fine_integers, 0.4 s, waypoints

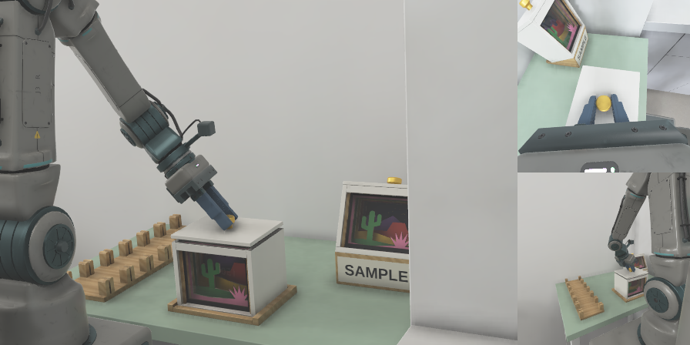R 397 -143 1018, 15 -60 -78, -97 -25 0, 27. Base. Camera -742 -831 1420, 85 46 -23, 46 -88 -7
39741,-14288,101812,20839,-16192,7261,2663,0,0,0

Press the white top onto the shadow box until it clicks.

39754,-14284,101292,20834,-16190,7267,32,-19,-1,-1
